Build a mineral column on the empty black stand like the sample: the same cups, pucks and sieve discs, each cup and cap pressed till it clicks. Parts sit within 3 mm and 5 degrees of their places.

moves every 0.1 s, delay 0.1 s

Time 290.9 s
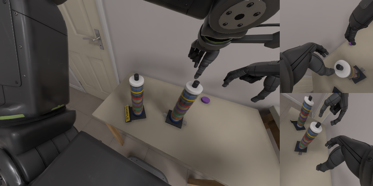C549 R578556301500600501444499583066t513500604i520578605m505579606r492534555l482533550e619525214 L545546316500600500456500410056t512495605i520426606m505426606r492466555l482467550e456492304

L439490507
L441494507e443510501
L449498506
L462502504
L474504503
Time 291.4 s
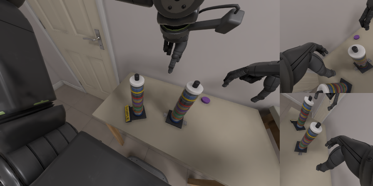C549 R579556301500600501444499583066t513500604i520578605m505579606r492534555l482533550e620525214 L523543319501600500456500410060t512497605i520425605m505424606r492466555l482467550e435495304

L486504501
hold
hold
hold
L499500499
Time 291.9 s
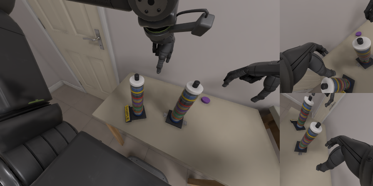C549 R579556301500600501444499583066t513500604i520578605m505579606r492534555l482533550e620525214 L518544319500600500456500410060t512497605i520425605m505424606r492466555l482467550e432497305

hold
hold
hold
hold
hold
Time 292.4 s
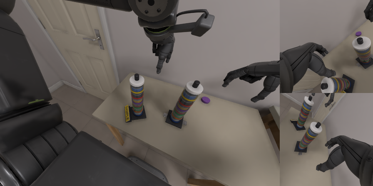C549 R579556301500600501444499583066t513500604i520578605m505579606r492534555l482533550e620525214 L518544319500600499456499410060t512497605i520425605m505424606r492466555l482467550e432497305

hold
hold
hold
hold
hold
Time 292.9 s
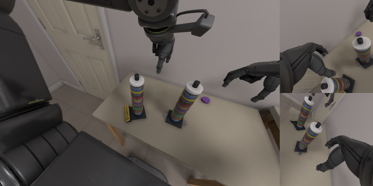C549 R579556301500600501444499583066t513500604i520578605m505579606r492534555l482533550e620525214 L518544319500600499456499410060t512497605i520425605m505424606r492466555l482467550e432497305

done
